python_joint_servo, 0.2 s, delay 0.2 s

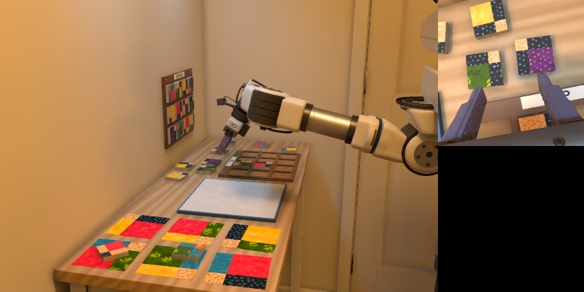R joints -3 103 95 85 106 82 -84, 796 -365 875, 50 -1 -87, -1 -100 0, 61. Torso joints 525. Base. Camera 445 1055 1283, 24 -93 -26, -97 -24 -1
arm.servo_j([-0.060, 1.797, 1.657, 1.485, 1.856, 1.427, -1.458])
arm.gripper.move(0.061)
torso.move(0.525)
base.move(0.000, 0.000, 0.000)

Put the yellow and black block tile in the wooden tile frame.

arm.servo_j([-0.009, 1.754, 1.686, 1.187, 1.885, 1.323, -1.243])
